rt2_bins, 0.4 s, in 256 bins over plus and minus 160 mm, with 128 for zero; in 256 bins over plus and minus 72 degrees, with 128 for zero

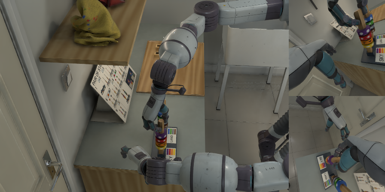R 683 324 240, -25 -23 -94, 68 65 -34, 23, tips 21 36 153, 34 78 154, 8 79 154. L 765 485 145, 17 -18 -97, -67 70 -25, 119, tips 22 14 152, 30 -130 154, 6 -130 154. Base. Camera 601 1229 1225, 12 -73 -67, -99 -12 -4

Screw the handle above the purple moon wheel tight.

0 128 127 128 128 128 52 239 128 128 128 128 128 128 128 128 128 128 128 128 128 128 128 0 128 128 128 128 128 128 128 128 128 128 128 128
